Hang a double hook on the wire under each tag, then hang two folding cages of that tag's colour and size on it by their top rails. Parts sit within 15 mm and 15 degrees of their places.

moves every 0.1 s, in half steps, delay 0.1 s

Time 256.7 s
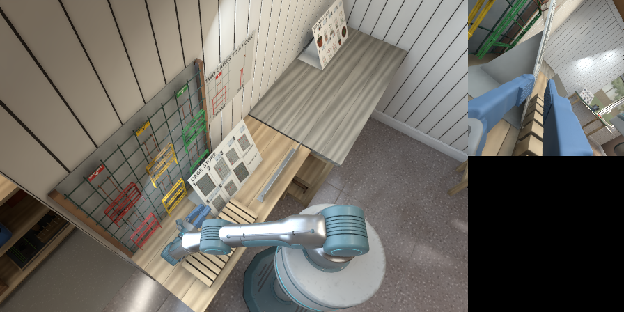C560 R483831374556500583572451451022e493747317

R568452454500502502540
R574448451500502500540
R574448453500504500540
R569452456502504500527
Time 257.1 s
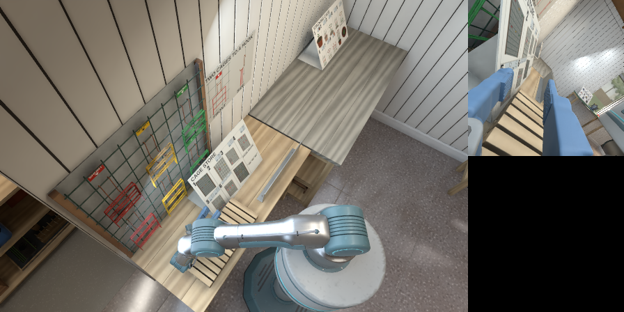C560 R496822365556500583572451452069e489730310

R556460463
R542470473
R523482486
hold
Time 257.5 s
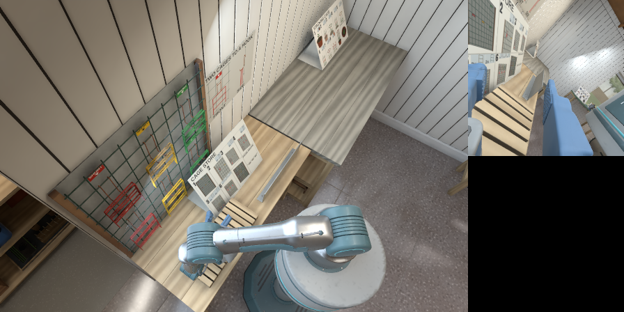C560 R506815358557500582572451451090e488722306

R504498501
hold
hold
hold
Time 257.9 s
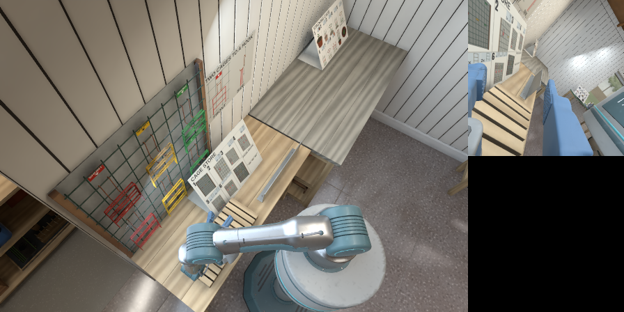C560 R506815358557500582571451450090e488722306

hold
hold
hold
hold
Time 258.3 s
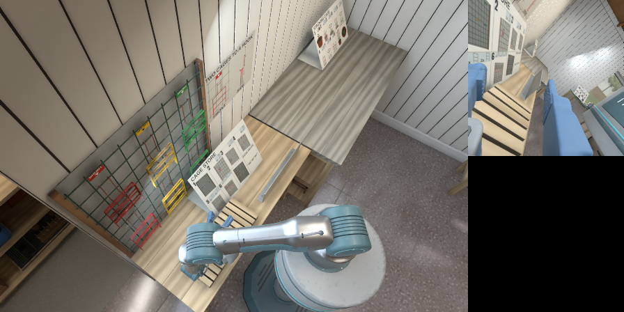C560 R507815358557500582571451450090e488722306

hold
hold
hold
hold
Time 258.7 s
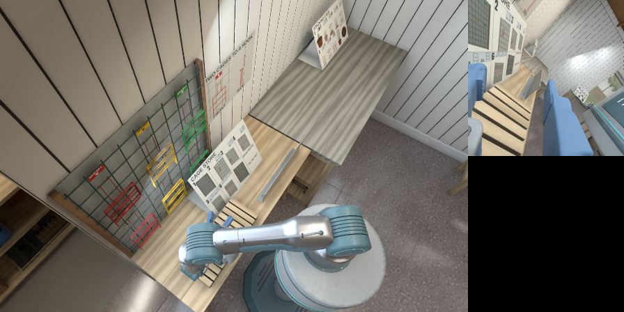C560 R507815358557500582571451450090e488722306

done
